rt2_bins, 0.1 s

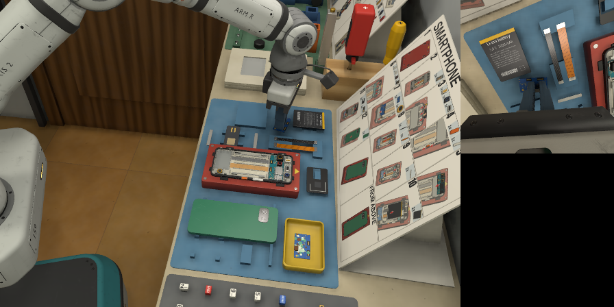R 697 107 21, 0 0 -100, -55 -84 0, 8. Base. Camera 428 -581 681, 15 67 -72, 98 -20 2

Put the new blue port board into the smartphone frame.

0 127 127 130 128 128 128 243 128 128 128
